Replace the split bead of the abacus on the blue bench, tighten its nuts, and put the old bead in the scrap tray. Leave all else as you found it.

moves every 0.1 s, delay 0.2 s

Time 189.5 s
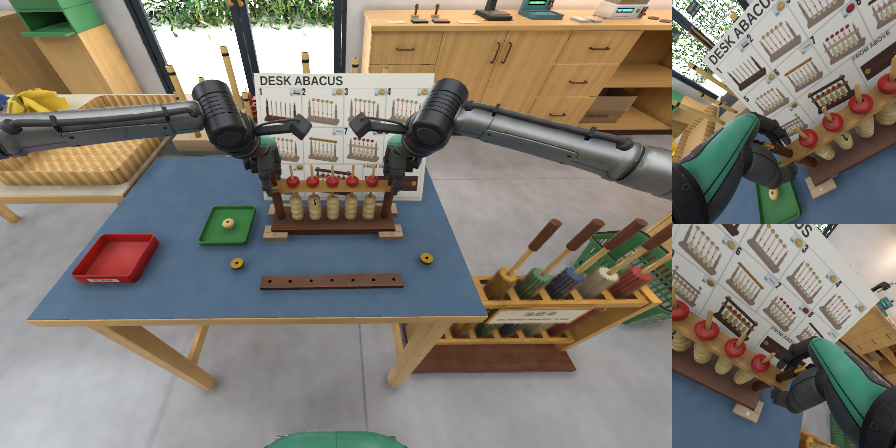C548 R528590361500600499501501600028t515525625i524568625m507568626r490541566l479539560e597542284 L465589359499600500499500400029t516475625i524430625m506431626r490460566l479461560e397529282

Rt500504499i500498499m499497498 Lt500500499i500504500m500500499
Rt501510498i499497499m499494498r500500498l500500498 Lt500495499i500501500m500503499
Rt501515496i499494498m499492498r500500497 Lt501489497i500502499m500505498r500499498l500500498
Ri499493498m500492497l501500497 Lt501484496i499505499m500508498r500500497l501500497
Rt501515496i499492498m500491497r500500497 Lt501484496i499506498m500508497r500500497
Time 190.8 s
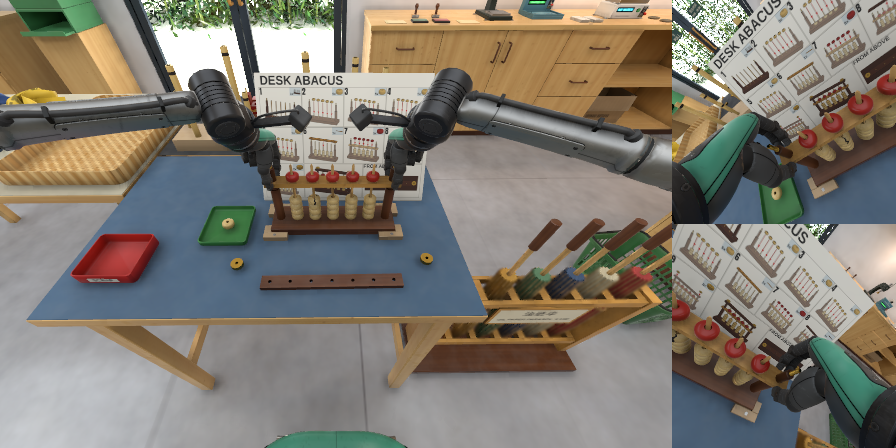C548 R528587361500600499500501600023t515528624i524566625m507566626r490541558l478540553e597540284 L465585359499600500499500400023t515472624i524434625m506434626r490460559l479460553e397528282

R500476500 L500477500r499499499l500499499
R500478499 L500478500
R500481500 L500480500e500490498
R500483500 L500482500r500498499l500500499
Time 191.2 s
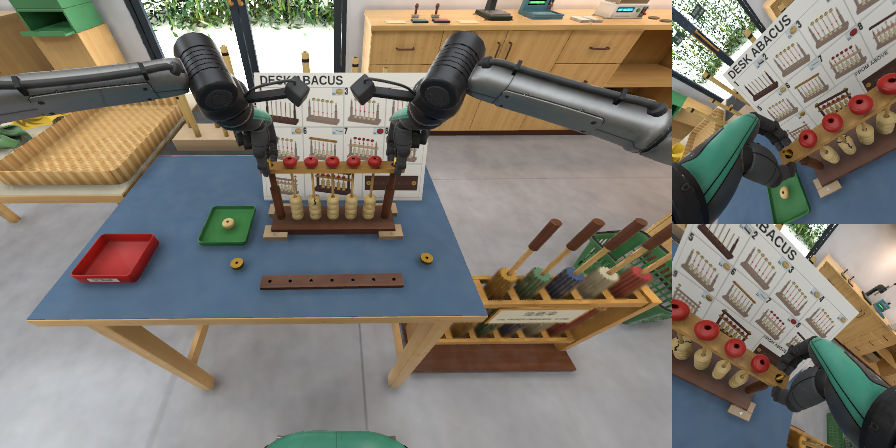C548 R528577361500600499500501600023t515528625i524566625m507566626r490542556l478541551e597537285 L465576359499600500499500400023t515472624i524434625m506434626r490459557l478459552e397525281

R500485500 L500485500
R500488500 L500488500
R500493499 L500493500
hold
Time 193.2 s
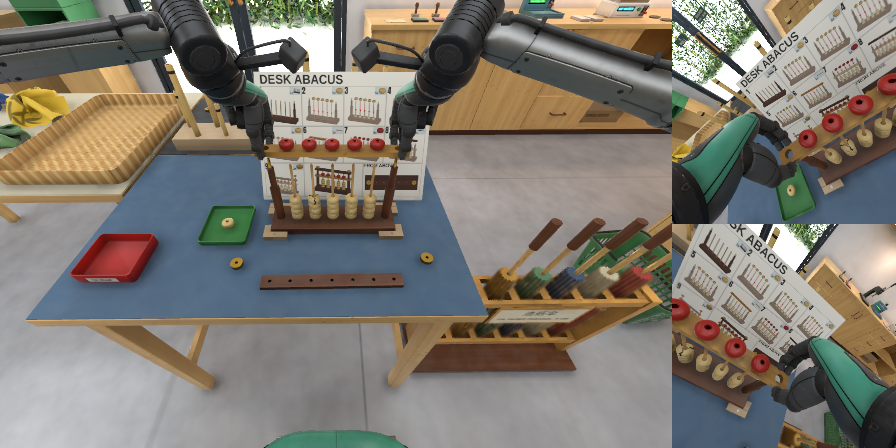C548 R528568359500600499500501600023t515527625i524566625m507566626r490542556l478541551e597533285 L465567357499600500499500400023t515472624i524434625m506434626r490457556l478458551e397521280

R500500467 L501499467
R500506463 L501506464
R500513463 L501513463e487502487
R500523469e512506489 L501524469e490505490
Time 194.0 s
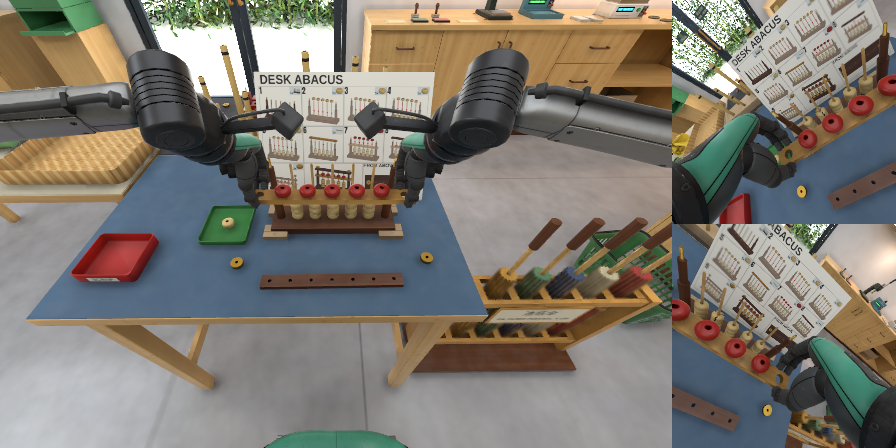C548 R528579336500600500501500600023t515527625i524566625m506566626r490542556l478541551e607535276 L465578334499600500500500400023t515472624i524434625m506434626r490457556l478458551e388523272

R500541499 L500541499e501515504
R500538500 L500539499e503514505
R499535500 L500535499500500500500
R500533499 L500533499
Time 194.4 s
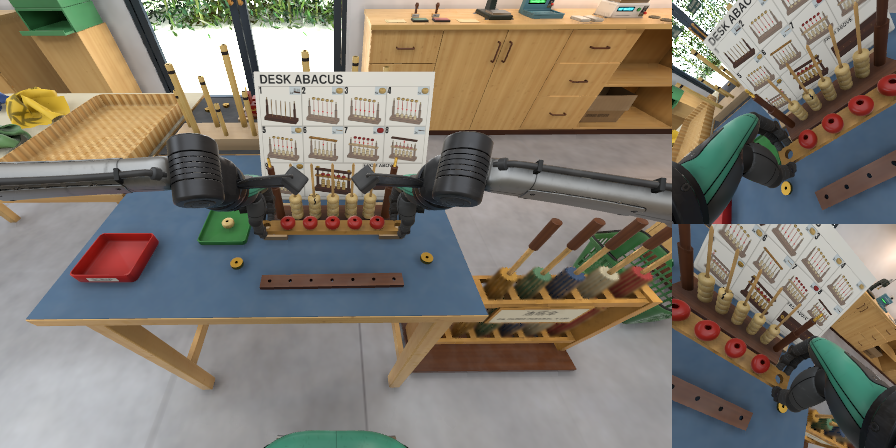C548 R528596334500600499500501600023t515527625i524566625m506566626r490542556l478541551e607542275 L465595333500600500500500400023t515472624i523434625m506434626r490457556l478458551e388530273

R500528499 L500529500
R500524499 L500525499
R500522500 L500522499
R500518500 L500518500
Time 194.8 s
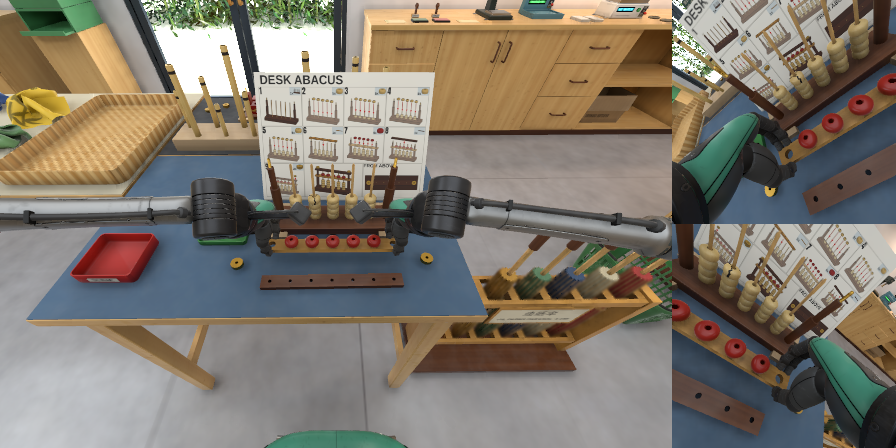C548 R528609334500600499500501600023t515527625i524566625m506566626r490542556l478541551e606547275 L465608333500600499500499400023t515472624i523434625m506434625r490457556l478458551e389535275

R500514500 L500515500e504503504
R500510500 L500511499e503501503
R500508499 L500507500
hold
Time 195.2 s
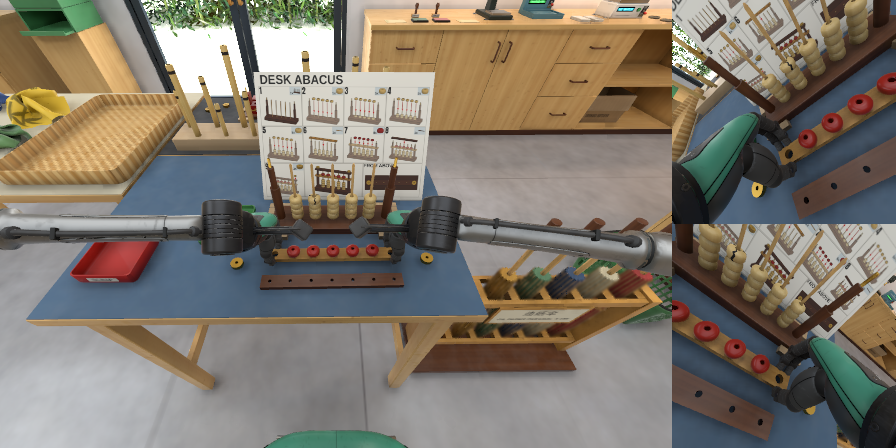C548 R528616334500600499500501600023t515527625i524566625m506566626r490542556l478541551e605551275 L465616333500600499500499400023t515472624i523434625m506434625r490457556l478458551e390538276

R499501500
hold
hold
R500500500 L500500500
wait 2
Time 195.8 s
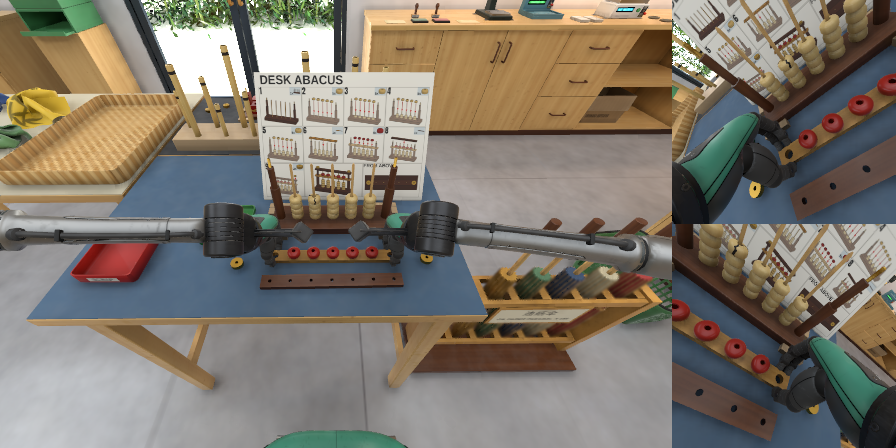C548 R528618334500600499500501600023t515527625i524565625m506565625r490542556l478541551e605552275 L465617333500600500500500400023t515472624i523434625m506434625r490457556l478458551e390539276

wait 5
Rt501515496m500493498r500501500 Lt502486496m500507498
Rt500507498i499497499m500497499 L500501500t501493498i500503499m500504499
Rt500499500i500501500m499500500r500499500 L500502500500501500500t500501500i500499500m499500500
R499501500m500501500r500499500 Lm500499500
R499499500t500499500i500502500m500502500 L500500499t500501500i500498500m500498500
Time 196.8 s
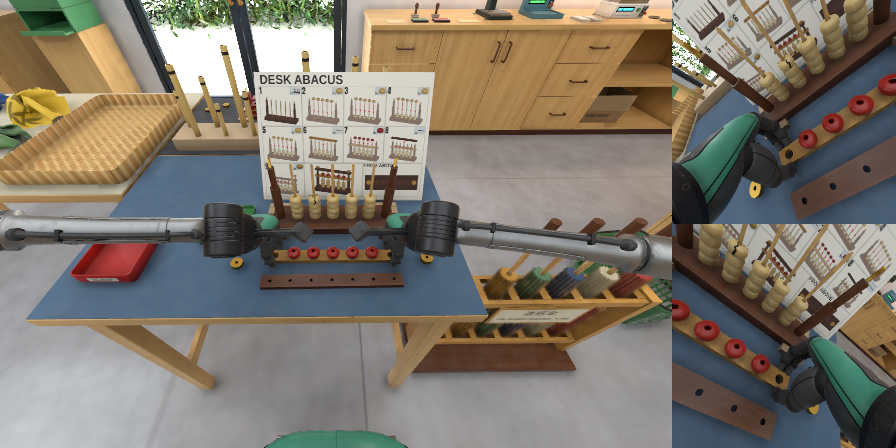C548 R528618334500600499500501600024t514526625i523566625m507566626r490542556l478541551e605552275 L465616333500600500500500400024t515473624i524434625m506434625r490457556l478458551e390539276

R500491500t500499500i500502500m500503500 L500493499t500502500i500498500m500497500
R500482500t500497500i500503500m500504500 L500483500t500503500i500497500m500496500
R500475500t501494500i500507500m500507500r500499504l500499501 L500474500t500507500i500494500m500494500r500501502l500501501
R501473500i500506500r500499503l501498505 L500472500i500496500r500502506l501502505
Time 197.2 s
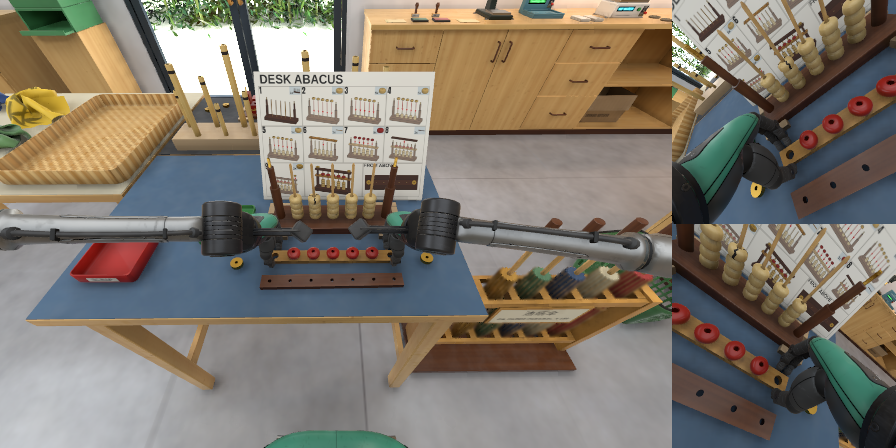C548 R528615334500600499500501600029t514525625i524568625m506568626r490541556l478541551e605551275 L465615333500600499499499400029t515475624i524431625m506431625r490457556l478458551e390538276

R501474500r500499507l501499504 L500475500t500504500r500501504l501501504
R500480500l500500504 L500479500t500501500i500499500r500503504l500501503
R500488500r500499503l500499504 L500488500r500502504l500500502
Rr500500502l500499504
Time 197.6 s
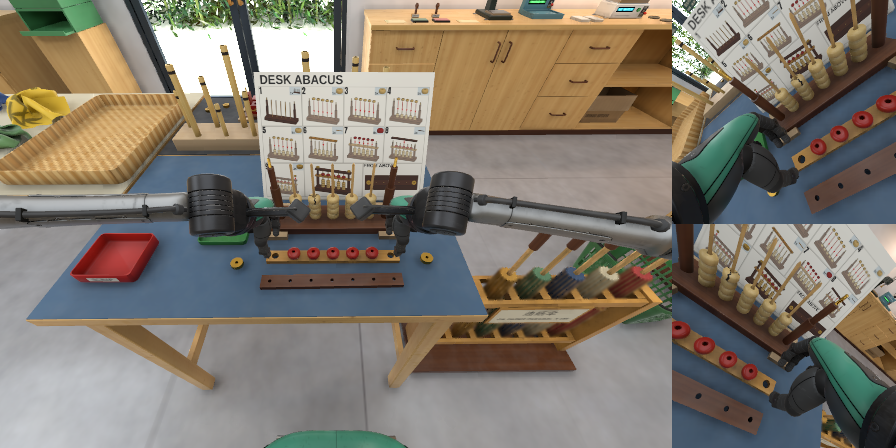C548 R528605334500600500500500600040t515519625i524574625m506575626r490540562l479540555e607548275 L465604333500600500499500400040t515481624i524426625m506426625r490458561l478460555e388535274

R500499500r500500502 L500499500l501500502e503496502
Lr500500502
Ll500500502
Lr500499501
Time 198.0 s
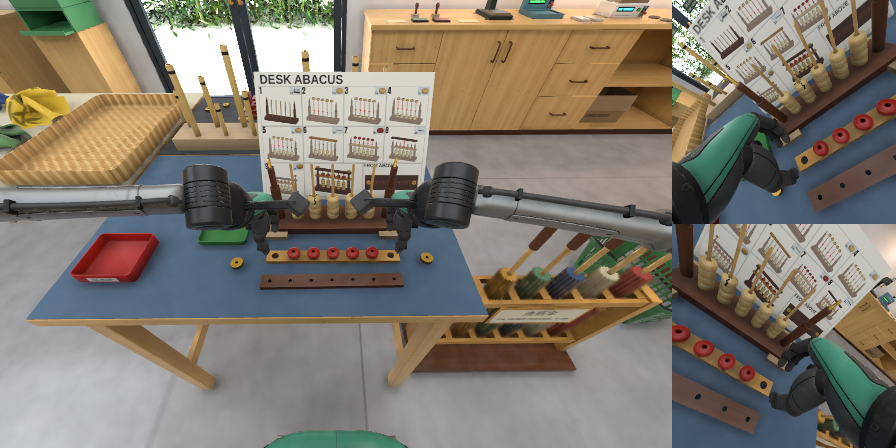C548 R528603334500600499500501600041t515519625i524574625m506575626r490540565l478539559e607547275 L465602333500600500499500400040t515481624i524426625m506426625r490460564l479460557e388533274

L500500500t500503501i499495502m500504498l500500501
Lt500513501i497485502m499517487
Lt500523500i495476500m499529468
Lt500526498i494476497m500523459
Lt500519497i494485496m501511466l501500501
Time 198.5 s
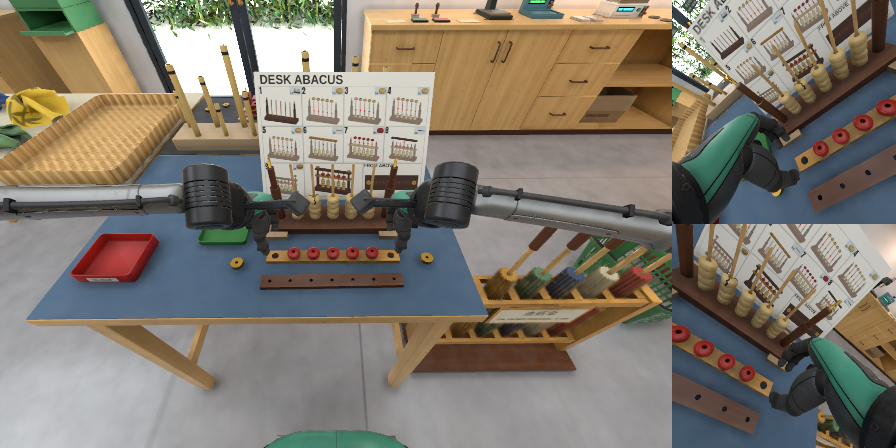C548 R528603334500600499500501600041t515519625i524574625m506575626r490540565l478539559e607547275 L465602333500600500499500400045t515486625i523419627m506433621r490460566l478461559e388533274

Lt500509498m501502486
Lm501501494
Li500497499m500500497
hold
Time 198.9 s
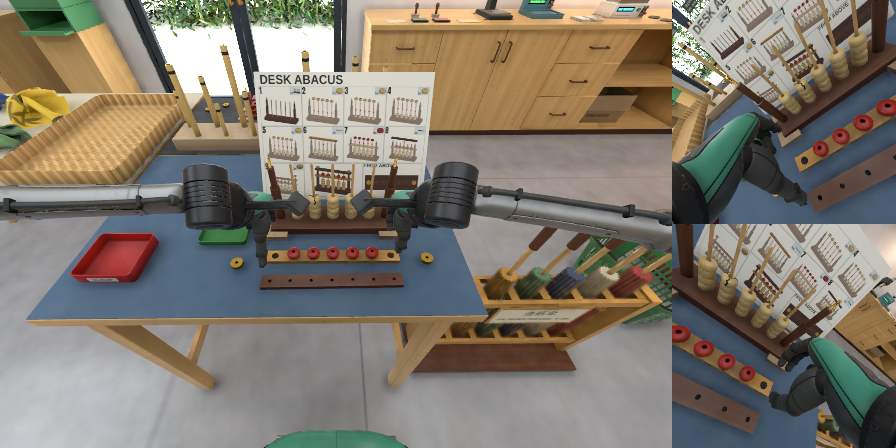C548 R528603334500600499500501600041t515519625i524574625m506575626r490540565l478539559e607547275 L465602333500600500499500400069t515512623i515398625m506456577r490460566l479461559e388533274

Le498512498
Le497524496
L500501499e497529495
Le499528495
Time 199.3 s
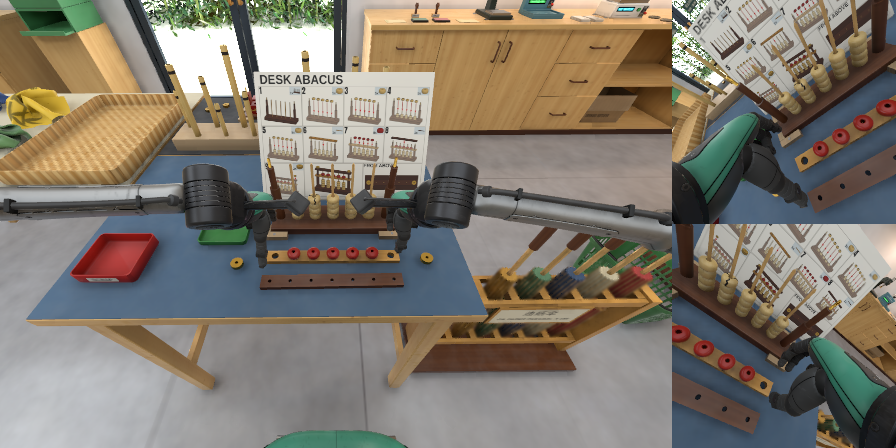C548 R528603334500600499500501600041t515519625i524574625m506575626r490540565l478539559e607547275 L465602333500600500499500400071t515512623i515396624m506456575r490460566l479461560e388534274

Le499528494
Le501528494
Le502528494
Le504528494
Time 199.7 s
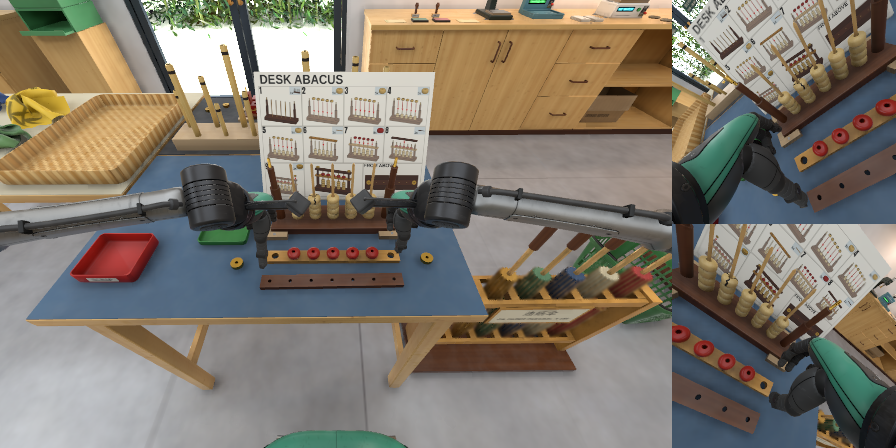C548 R528603334500600499500501600041t515519625i524574625m506575626r490540565l478539559e607547275 L465602333500600500499500400071t515512623i515396624m506456575r490460566l479461560e387546271

L501501499e505528493
Le507529493
L501500500500501501500e509530493
Le510531492
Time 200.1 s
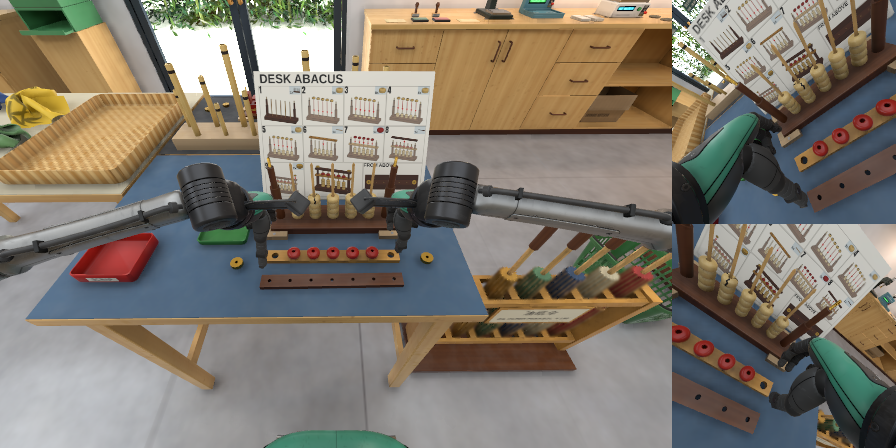C548 R528603334500600499500501600041t515519625i524574625m506575626r490540565l478539559e607547275 L465602333500600500499500400071t515512623i515396624m506456575r490460566l479461560e388558268

L501500500e512530491
Le514531490
L501500499e517532489
L501500499e520533489
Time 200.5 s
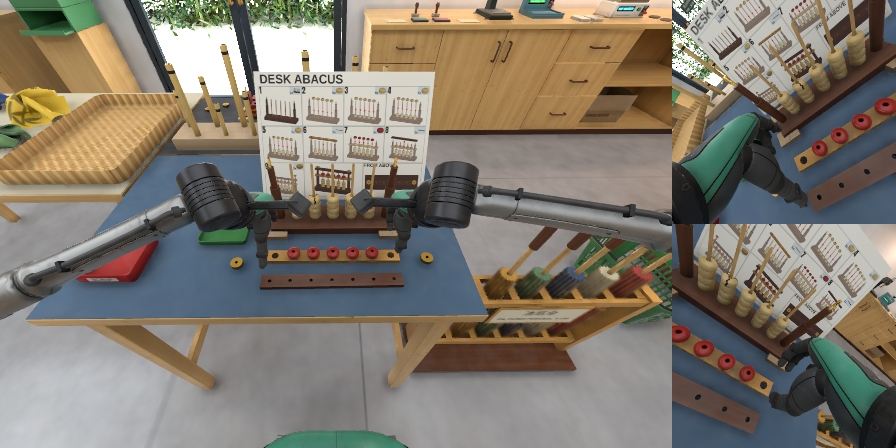C548 R528603334500600499500501600041t515519625i524574625m506575626r490540565l478539559e607547275 L465602333500600499499499400071t515512623i515396624m506456575r490460566l479461560e392570265

R501499500 L501499500501499500500t500498501i500502501e522531488
R509496499 L502494500504492497500t500493501i500508501e518524490
R520491497 L504489500508485493500t500488501i500512501
R533487496 L507487501510480490500t500487501i500512500
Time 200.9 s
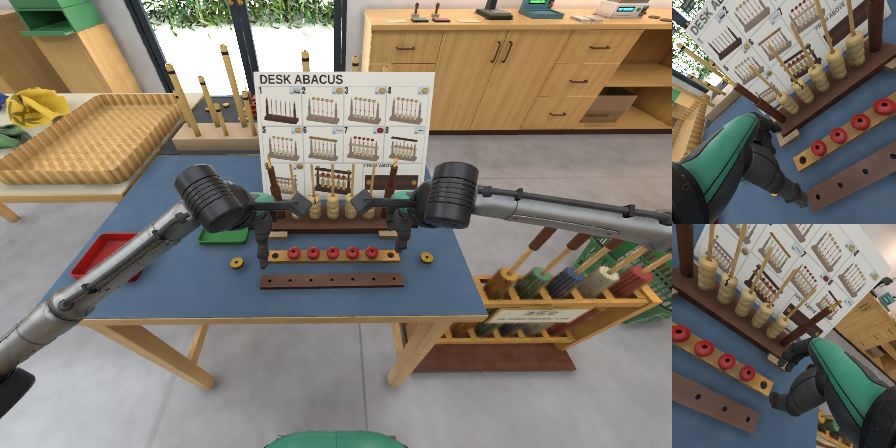C548 R528603334500600499500501600041t515519625i524574625m506575626r490540565l478539559e607547275 L465602333500600500499500400070t515512623i515397625m506456575r490460566l479461560e400583260

R542483495e524487468 L510488503511479490500i500511500
R543483495e524485465 L512489504511479490500i500511500
R541484495 L513491504511479490500t500496498i500511500
R535486496 L513493504511479490500t500491500i500511500
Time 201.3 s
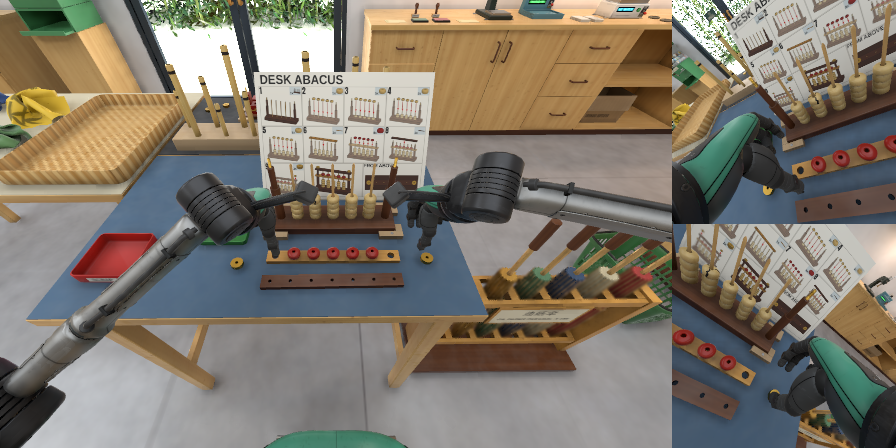C548 R541598333500600499500501600041t515519625i524574625m506575626r490540565l478539559e615543265 L468597334511598514526511404047t515497626i515412626m506456575r490460566l479461560e406589258

R529488497 L514494504510480490500t500489500i500505500
R522491498 L514495505510480490500t500489500i500505500
R517493499 L514495505511479490500t500491500i500504500
R509496499 L514495505511479490500t500501500e527507505
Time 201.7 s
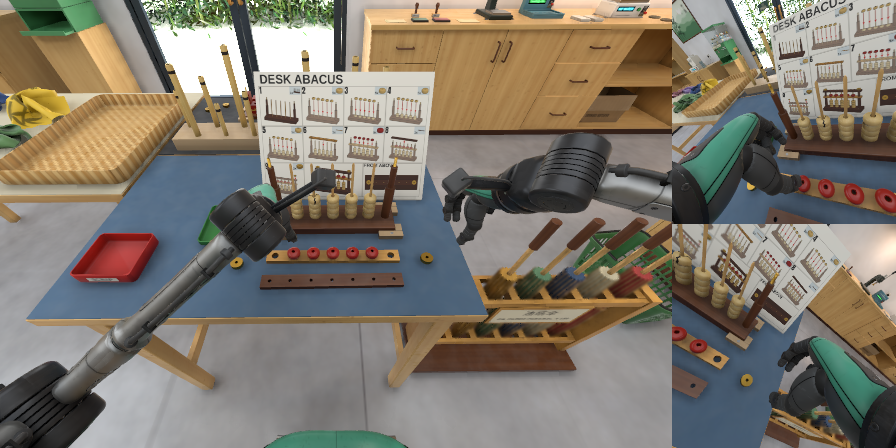C548 R555592331500600499500501600041t515519625i524574625m506575626r490540565l478539559e622539252 L473594337519593533555518418033t515489625i515425626m506456574r490460566l479461560e415595259

L515496506510479490500t500496499i500508498m500500499r500500499l500500499e528505506
R500500500 L515497508510479490500t500496500i499501500m501500500r500500501l500501500
L514499509511479490500t500495500m500500501
L513501509511479490500t500496500i500502500m499500500r499500500
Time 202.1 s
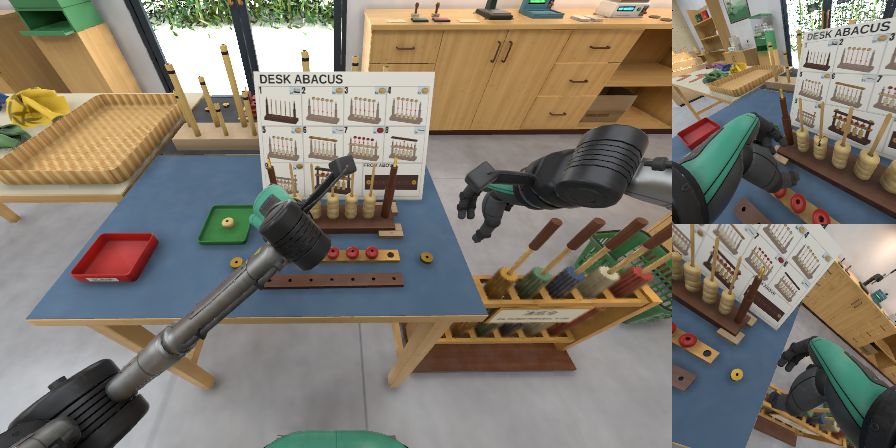C548 R560590331500600499500501600041t515519625i524574625m506575626r490540565l478539559e623538248 L479592340519583552579518442024t515483625i516430625m506457574r490460566l479461559e426598260

L512502510511480490500t500499500i500499500m499500500r500500499
L510503512511480490500
L508505513510480490500e528497506
L507507513509482491500e524495506
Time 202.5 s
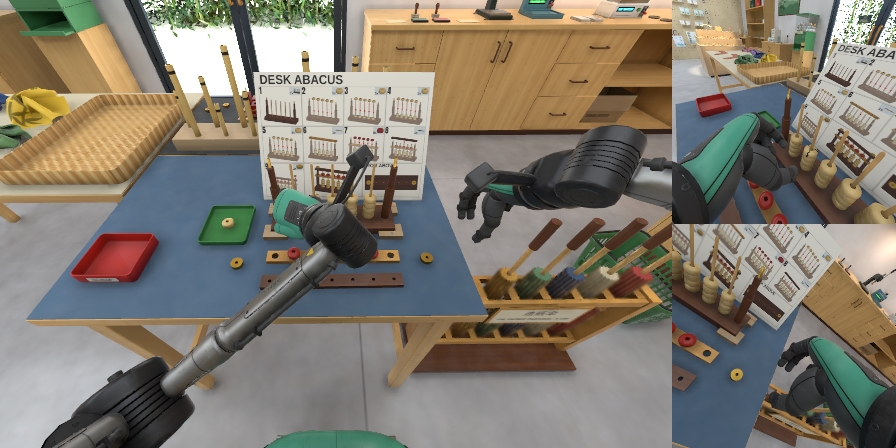C548 R560591331500600499500501600041t515519625i524574625m506575626r490540565l478539559e623538248 L484592344512572569595512471018t515477624i515431625m506457574r490460566l479461560e440599261

L505509513507485493500e517493508
Rr500500501 L502508512504491496500e507493509
L500507510e499495509
Lr500500501
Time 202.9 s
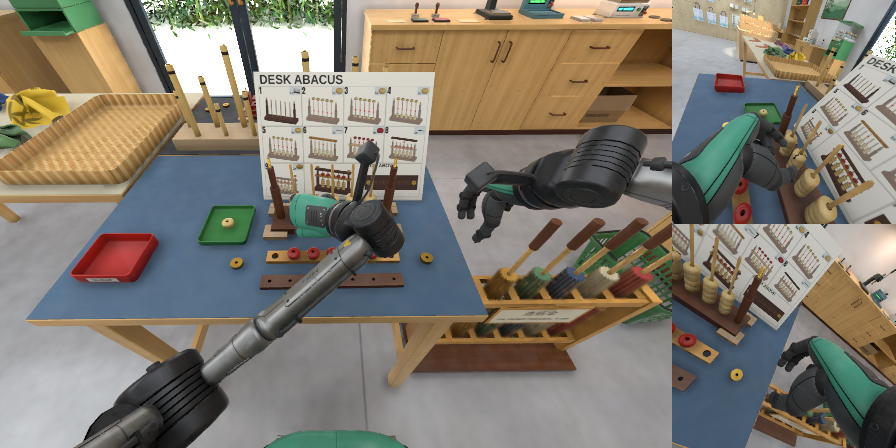C548 R560591331500600499500501600041t515519625i524574625m506575626r490540565l478539559e623538248 L487594350501561579600501498020t515478624i515429625m506457574r490460566l479461560e450597264

L500501502
L500500500
hold
hold
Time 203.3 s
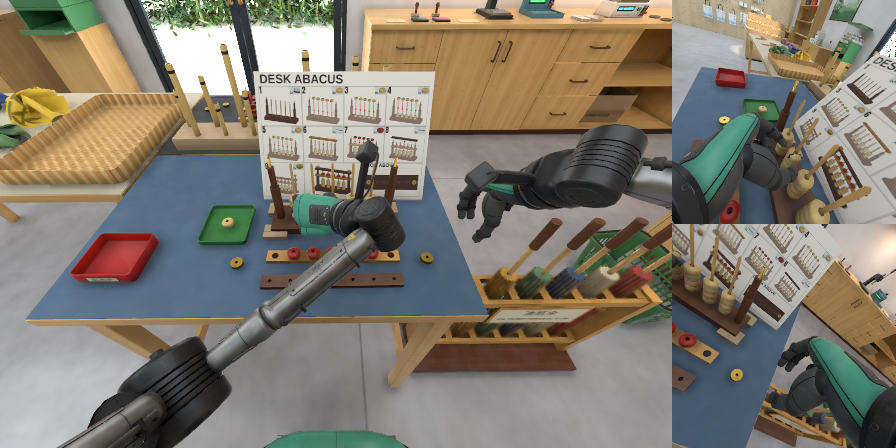C548 R560591331500600499500501600041t515519625i524574625m506575626r490540566l478539559e623538248 L487596353499560580600500501020t515478624i515429625m506457574r490460566l479462560e450596266

L497501503t500498500i500502500
L494503507t500494499i500506499m501500499r500500499l500499499
L494506511t500498500i500502500m501500500l500499500
L497507512t500496499i500504499
L499506510t501492498i501508498m500500498r500500498l500500498
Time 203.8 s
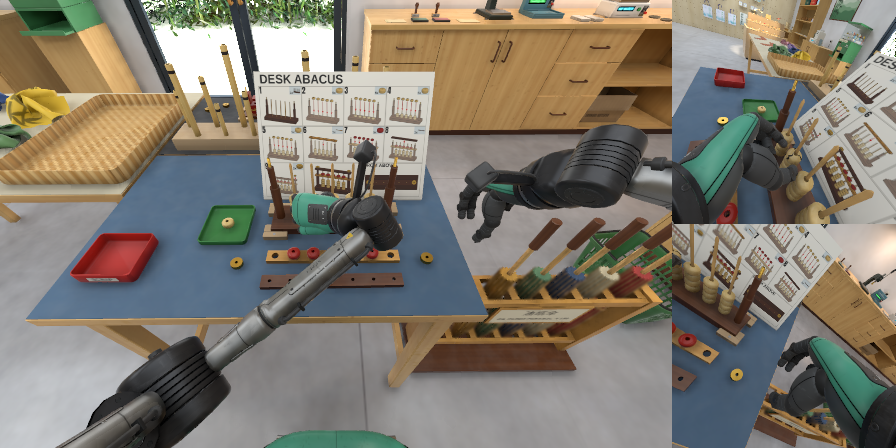C548 R560591331500600499500501600041t515519625i524574625m506575626r490540566l478539559e623538248 L486597354499560580600500501016t515475624i515431625m506457574r490460566l479461559e450596267

L500504506t500501500i500499500m499500500r500500501l501500500
L500502503t500502501r500500501l500500501
Lt500502501
Lt500498500i500501500
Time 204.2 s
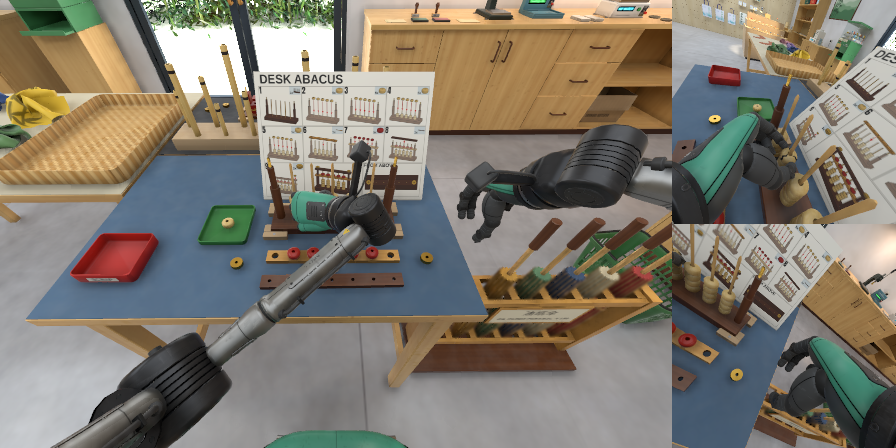C548 R560591331500600499500501600041t515519625i524574625m506575626r490540566l478539559e623538248 L485599358499560580600500501012t515473624i515434625m506457573r490460565l479461558e450595268

Lt501492498i501507499m500500498r500500497l501500498
Lt501491498i501508498m500500497
Lt501494499i500505499m500500497r500500497l501500497
Lt501495499i500504499m500500497r500500497l500500497
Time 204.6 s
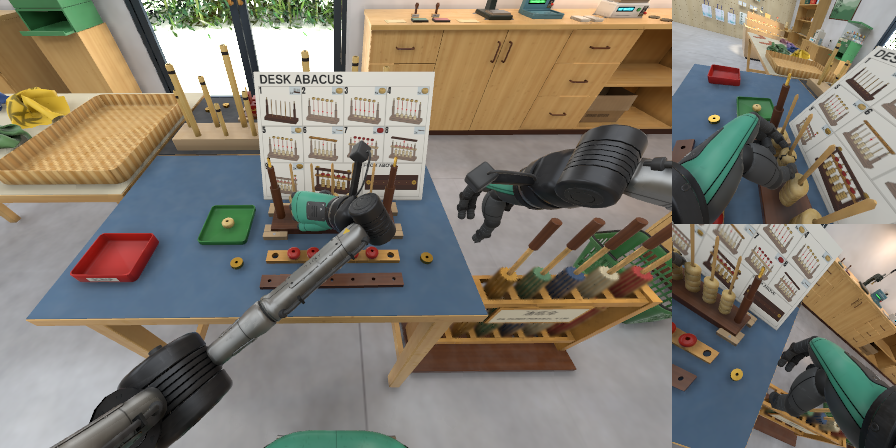C548 R560591331500600499500501600041t515519625i524574625m506575626r490540566l478539559e623538248 L485599359499560580600500501013t515473624i516434625m506457573r490460565l479461559e450595268

Lm500500497r500500497
Lt501490498i501509498m500500497r500500497l500500498
Lt501489498m500500497r500500497l500499498
Li501510498m500500497l501499498
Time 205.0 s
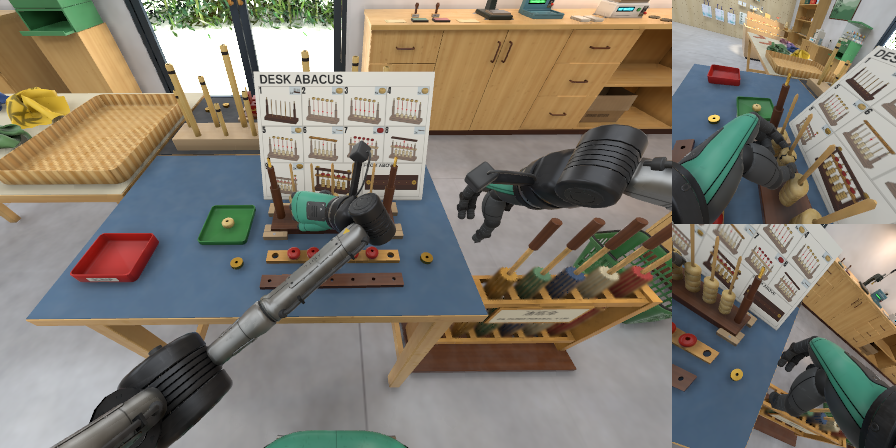C548 R560591331500600499500501600041t515519625i524574625m506575626r490540566l478539559e623538248 L485599359499560580600500501012t515473624i516434625m506457569r490460561l479461555e450595268

Lm500500497r500499498l500499498
hold
Lm500499498r499499499l500499498
hold
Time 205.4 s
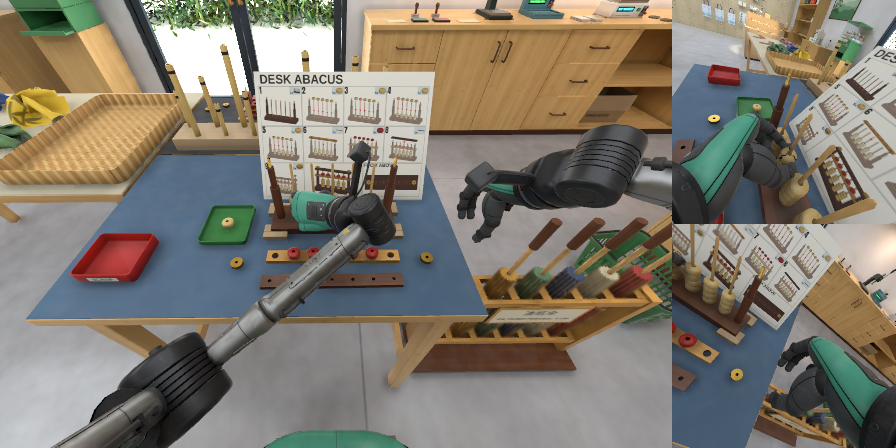C548 R560591331500600499500501600041t515519625i524574625m506575626r490540566l478539559e623538248 L485599359499560580600500501012t515472624i515435625m506457565r491459558l479459553e450595268

Lm500499499r500499499l500499499
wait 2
L500499501t501489497r499499499
L500495501
L500489501501500500500
L500484500
L499480500501502500500
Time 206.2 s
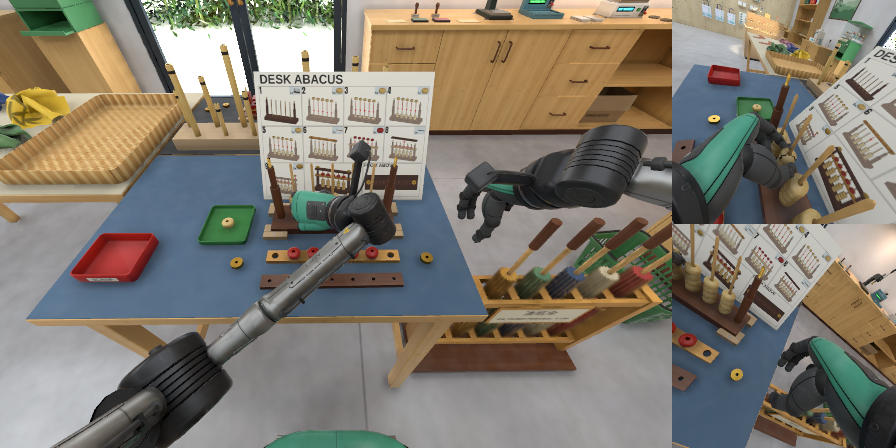C548 R560591331500600499500501600041t515519625i524574625m506575626r490540566l478539559e623538248 L485599359499561580600500501012t514472624i515434625m506455563r490458556l478458551e450595268

L499477500500505500500
L499474500500507500500t502493498i501507498r500499500
L499471500500507500500t502495499i501506499
L499471500499507500500t502496499i501504499m500500501r500500501l501501501
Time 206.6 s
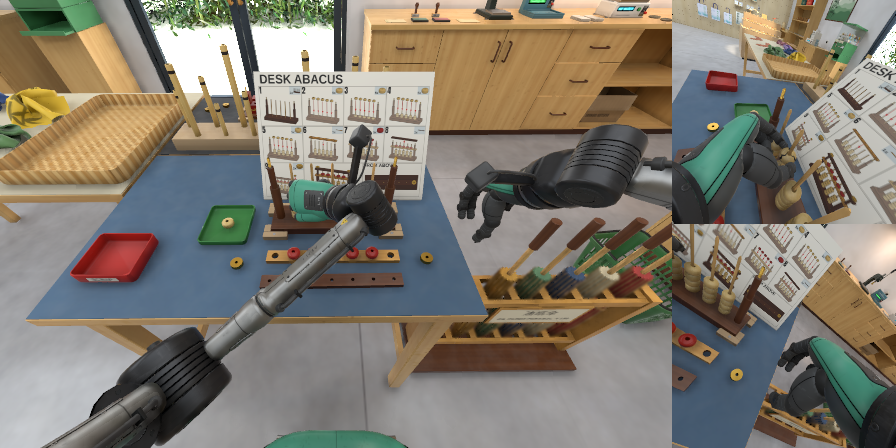C548 R560591331500600499500501600041t515519625i524574625m506575626r490540566l478539559e623538248 L485591359502560580600500497012t514472624i515434625m506455563r489458556l478458551e449594269

L500473500499507500500m500500502r500501502l501501502
L500475500500507500500t501496499m500500503r500501502
L499477500500506500500
L499480500500505500500
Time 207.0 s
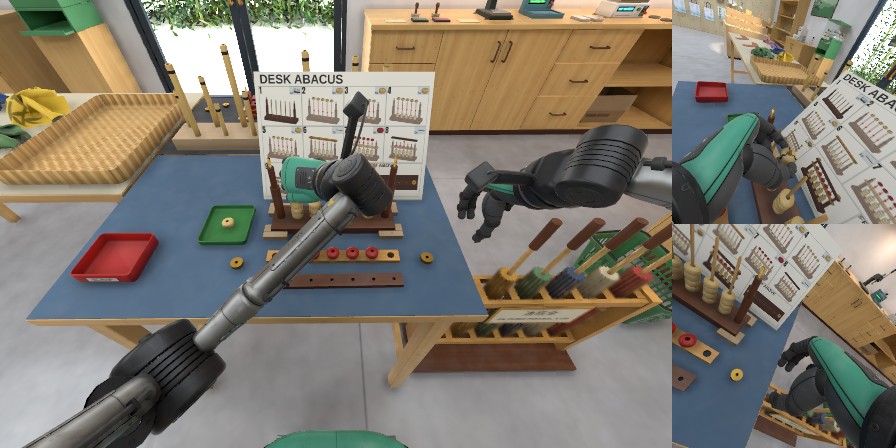C548 R560591331500600499500501600041t515519625i524574625m506575626r490540566l478539559e623538248 L485579358511561579599500487013t515473624i515434625m506455564r490458557l479459552e448593271

L499483500500504500500
L500485500500504500500
L500487500499503500500
L500491500500502501500
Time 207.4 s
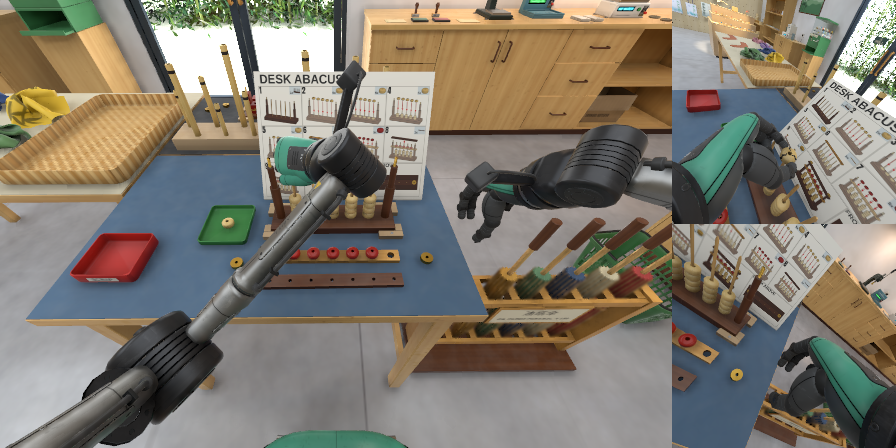C548 R560591331500600499500501600041t515519625i524574625m506575626r490540566l478539559e623538248 L485571358517561578598500479013t516473624i515434625m506455566r490458558l479459553e447591273

L500496500500501500500
hold
L499500500500500500500
hold
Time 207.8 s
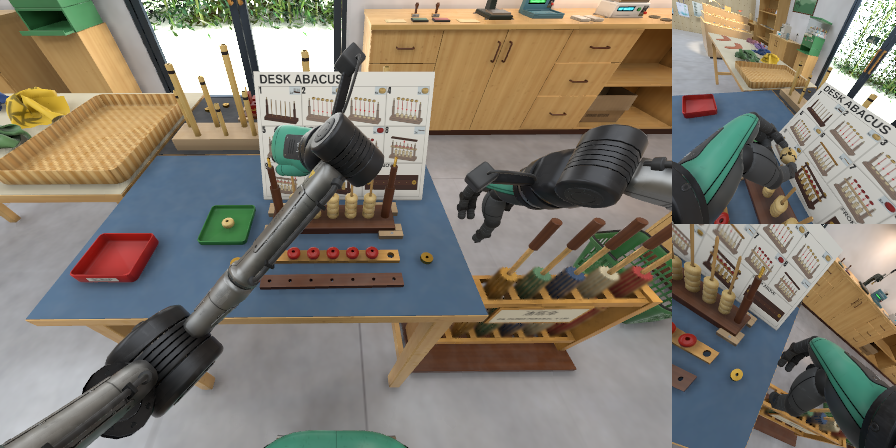C548 R560591331500600499500501600041t515519625i524574625m506575626r490540566l478539559e623538248 L485567358519561577597500476013t516473624i516434625m506455566r490458558l479459553e447590274

L494499498
L485499495498500500500
L472499491496500501500
L462499488495500501500e475505493
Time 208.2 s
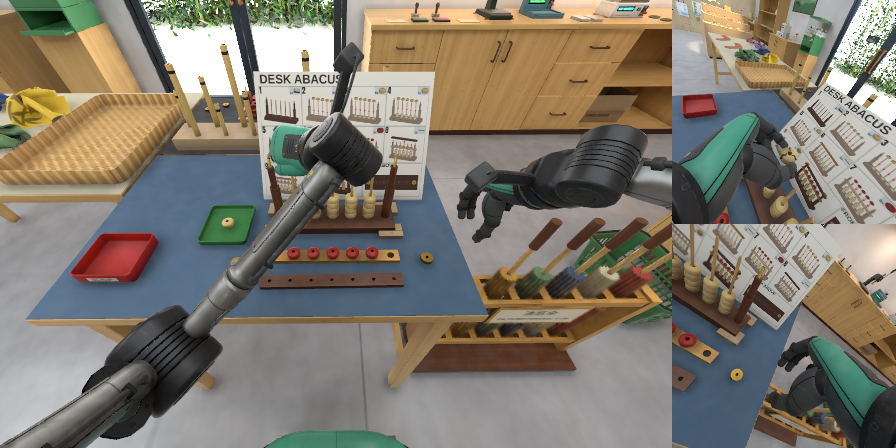C548 R560591331500600499500501600041t515519625i524574625m506575626r490540566l478539559e623538248 L484567358519561577597500476013t516473624i516434625m506455566r490458558l479459553e446590274

L455498486495500501500e470505492
L451498485494500502500t499496499r500500501l500501501e469505489
L449498485494500502500t499495499i500506499e470504488
L448499485494499502500t500493499i501507498r500500499e470503486
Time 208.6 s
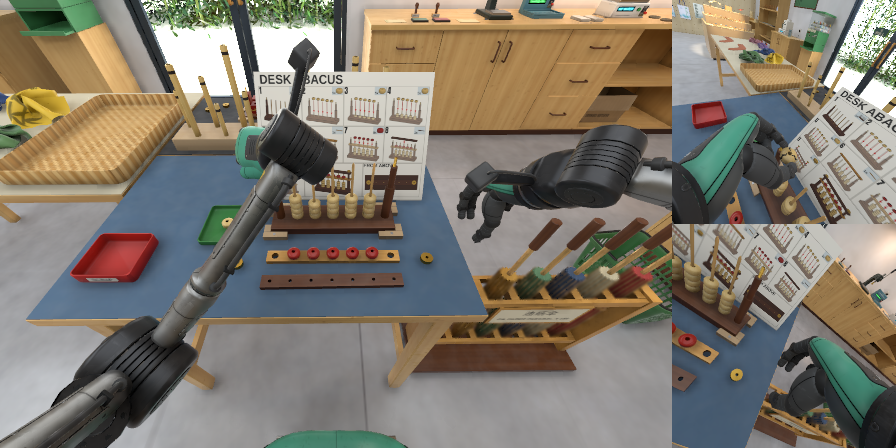C548 R560591331500600499500501600041t515519625i524574625m506575626r490540566l478539559e623538248 L470567353519566573597500475013t516473624i516434625m506455566r490458558l479459553e437592271

L448502486494499501500t501492499i501508498m500500499r500499498l500499499e471503484
L449506488494500501500t501491498i501509498m500500498l501499498e471503481
L449511490493500502500t501490497i501510497m500500498r500499498
L449513491494499502500t501489497m500500498l500499499
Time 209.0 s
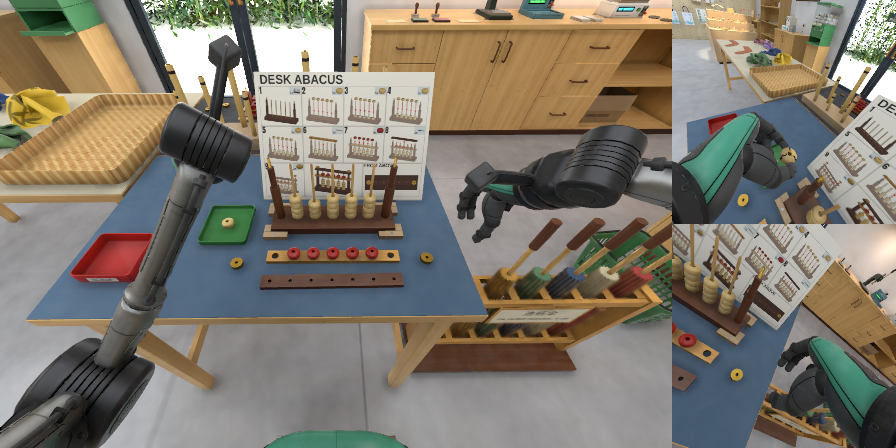C548 R560591331500600499500501600041t515519625i524574625m506575626r490540566l478539559e623538248 L448567347517572567597500476013t515473624i516434625m506455566r490458558l478460553e424594265

L449514491494499502500l500499499
L449515491494500502500
L450515491494500502500e477499475
L450515492494499502500e479497476
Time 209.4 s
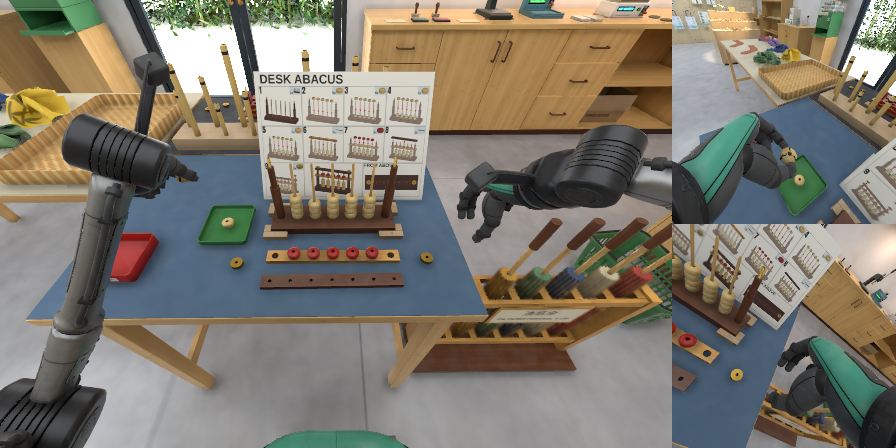C548 R560591331500600499500501600041t515519625i524574625m506575626r490540566l478539559e623538248 L427573342515578560597500475012t515472624i515435625m506455563r490457556l478458551e413596255

L450516492494499502500e482497476
L450517492494500501500e485497477
L452520492495500501500
L454523492497499501500
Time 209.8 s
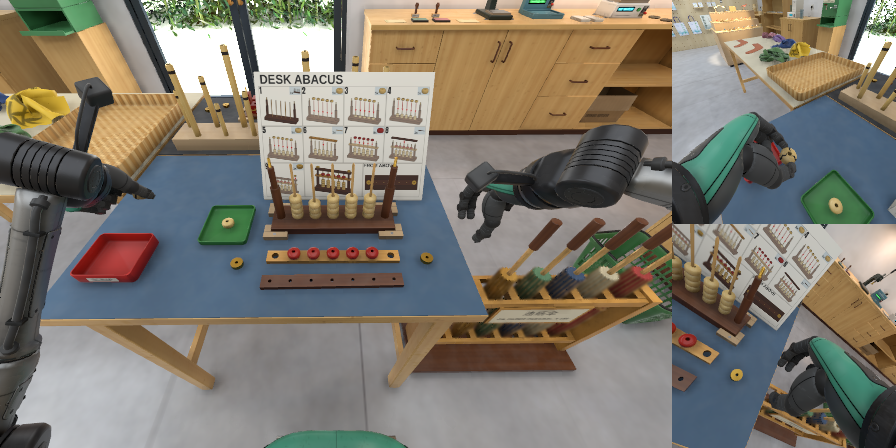C548 R560591331500600499500501600041t515519625i524574625m506575626r490540566l478539559e623538248 L406580339513584553597500475012t515472624i515435625m506455563r490457556l478458551e405595245

L461527493498499501500
L471531494
L482531496
L491529498
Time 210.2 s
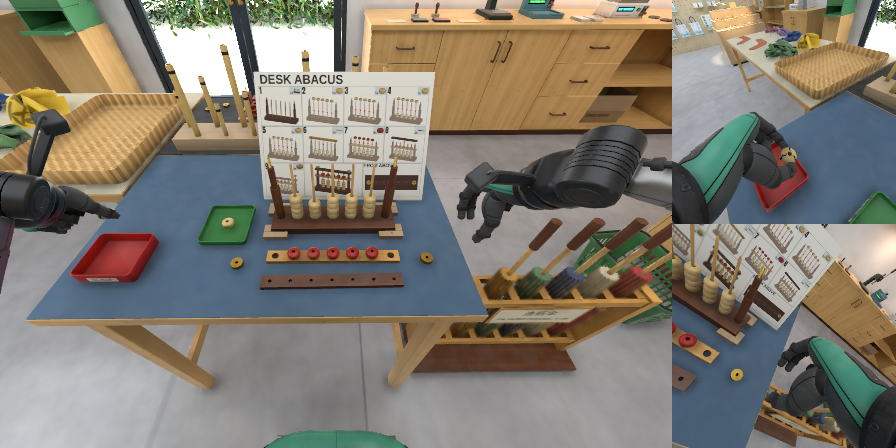C548 R560591331500600499500501600041t515519625i524574625m506575626r490540566l478539559e623538248 L387589335512587548597500475012t515472624i515435625m506455563r490457556l478458551e402595235

L497524499t501493499i501506499
L499519499t501496499i501503499m500500501
L500512499m500500502r500501501l500501501e501501493
L500506500m500500503r500501502l501501502
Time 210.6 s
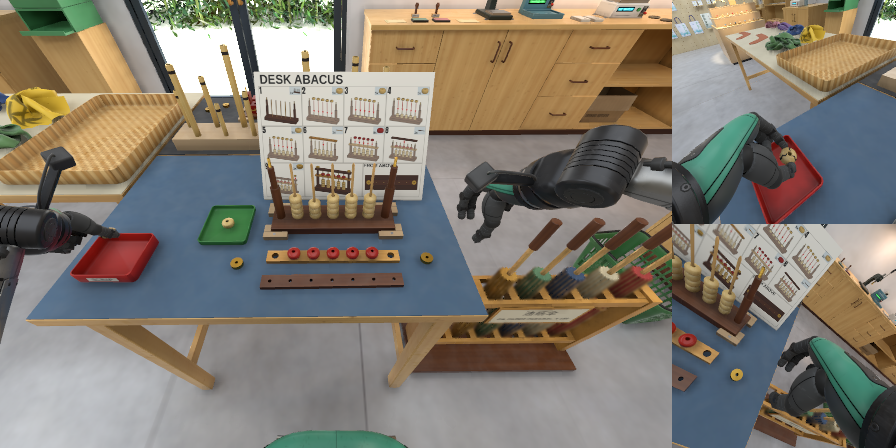C548 R560591331500600499500501600041t515519625i524574625m506575626r490540566l478539559e623538248 L382601334512587548597500476012t515472624i515434625m506455563r490457556l478458551e404598228

L500501500t500496499r500501502
hold
hold
hold
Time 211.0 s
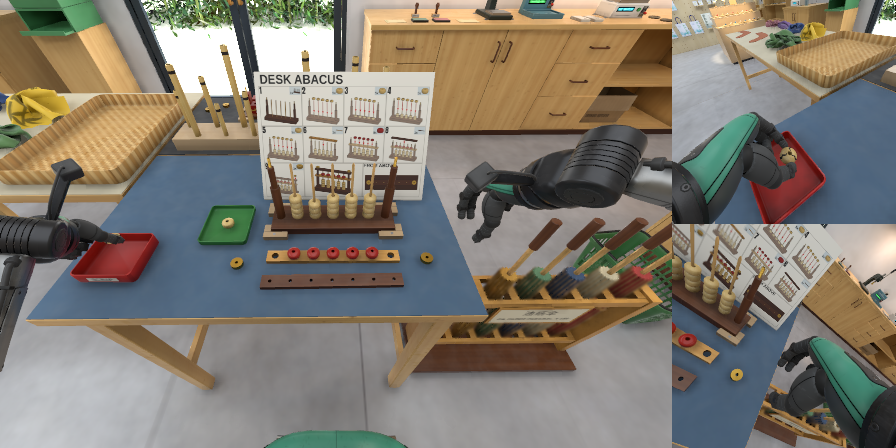C548 R560591331500600499500501600041t515519625i524574625m506575626r490540566l478539559e623538248 L382605334512587548597500476013t515473624i516434625m506456566r490458558l479459553e404598226

L500507500
L500515500
L500520500
L500519500
L500515499
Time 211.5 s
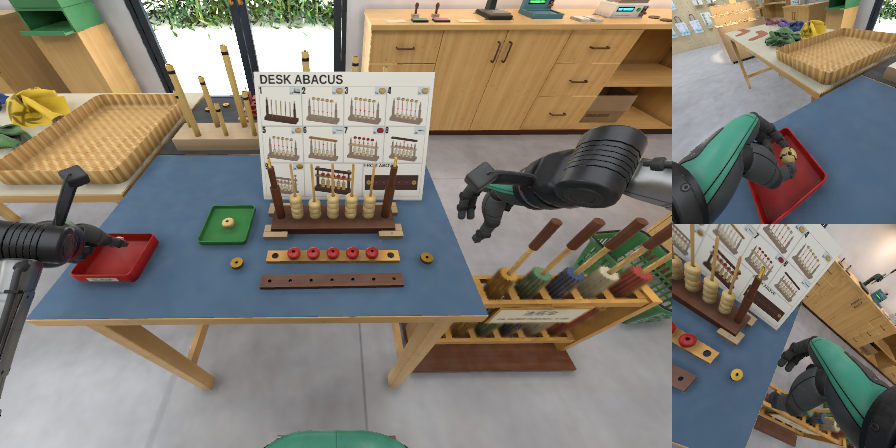C548 R560591331500600499500501600041t515519625i524574625m506575626r490540566l478539559e623538248 L382609334512587548597500476013t515473624i516434625m506456566r490458559l479459553e405598225

L500510499
L500505500
hold
hold
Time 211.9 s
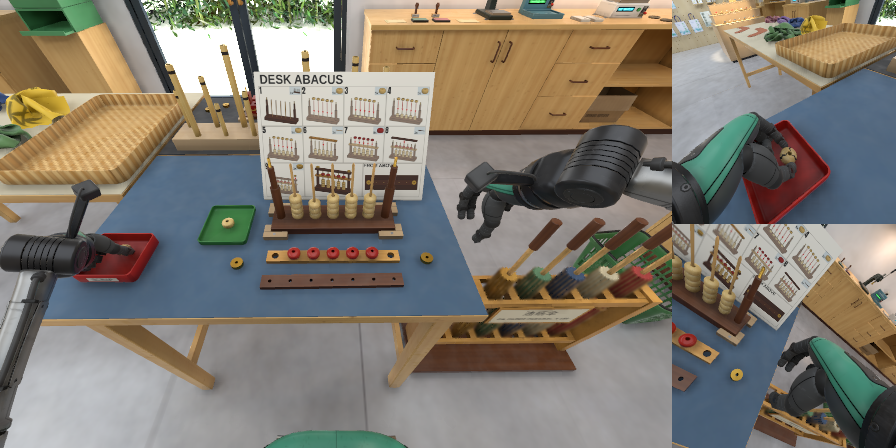C548 R560591331500600499500501600041t515519625i524574625m506575626r490540566l478539559e623538248 L382614334512587548597500476013t515473624i516434625m506456566r490458559l479459553e407599223

hold
L500501499
hold
L500501500
hold
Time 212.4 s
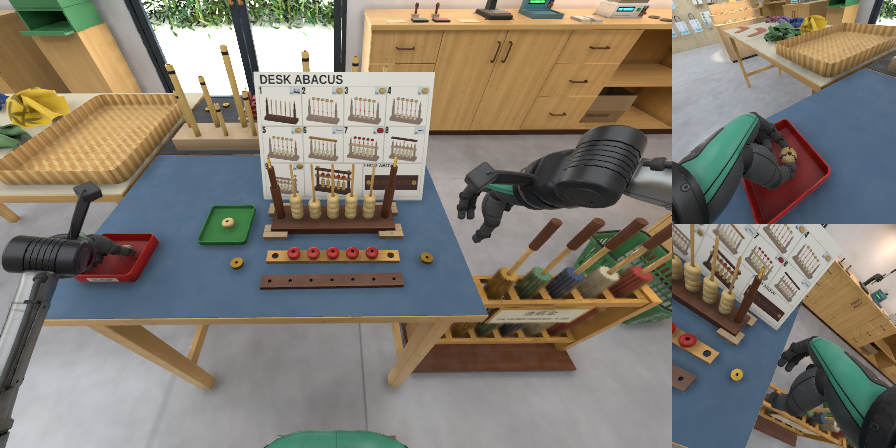C548 R560591331500600499500501600041t515519625i524574625m506575626r490540566l478539559e623538248 L382615334512587548597500476013t515473624i516434625m506456566r490458559l479459553e407599223

hold
hold
L500500500500501500500t500498500i500502500
Lt499500500i500500501
Lt500501500i500499500
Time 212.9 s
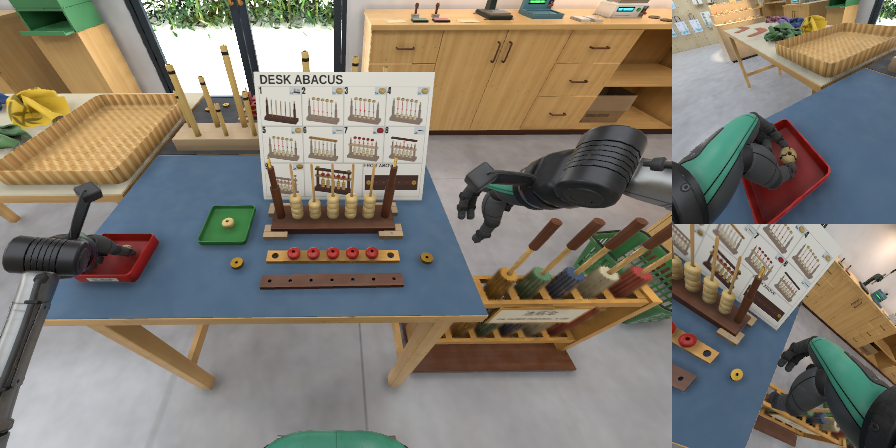C548 R560591331500600499500501600041t515519625i524574625m506575626r490540566l478539559e623538248 L382615334512587548597500476013t515473624i516434625m506456566r490458559l479459553e407600223

L500498500t500502500i500499500
L500488500t500503500i500498499
L501475501t500503500i500497500e493496506
L510466504t501506500i500494500m500500502r500501503l500501502e492495513
